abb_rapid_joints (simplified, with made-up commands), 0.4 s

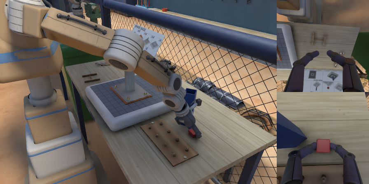R joints 75 46 -124 59 -17 -2 -153, 535 -481 24, 50 -3 -87, -6 -100 0, 30, tips 0 -23 145, 0 24 146. L joints 128 48 -120 135 -72 16 89, 291 302 260, 0 0 -100, -12 99 0, 20, tips 0 19 146, 0 -18 146. Torso joints 565. Base. Camera 21 -964 599, 40 77 -50, 89 -46 -1
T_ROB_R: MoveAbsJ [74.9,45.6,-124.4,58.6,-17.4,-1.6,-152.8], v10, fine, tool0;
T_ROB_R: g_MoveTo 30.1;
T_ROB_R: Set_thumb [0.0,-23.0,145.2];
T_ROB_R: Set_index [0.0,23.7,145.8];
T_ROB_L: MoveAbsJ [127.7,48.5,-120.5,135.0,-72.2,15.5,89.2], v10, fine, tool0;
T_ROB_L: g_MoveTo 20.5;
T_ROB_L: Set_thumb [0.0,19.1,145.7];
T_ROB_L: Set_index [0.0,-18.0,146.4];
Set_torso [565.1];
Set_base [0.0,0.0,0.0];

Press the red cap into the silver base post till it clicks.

T_ROB_R: MoveAbsJ [85.0,53.6,-124.4,76.5,-24.8,-9.5,-152.2], v200, fine, tool0;
T_ROB_R: g_MoveTo 15.6;
T_ROB_R: Set_thumb [0.0,4.9,133.1];
T_ROB_R: Set_index [0.0,-16.4,124.8];
T_ROB_L: Set_thumb [0.0,18.4,145.6];
T_ROB_L: Set_index [0.0,-18.1,146.4];
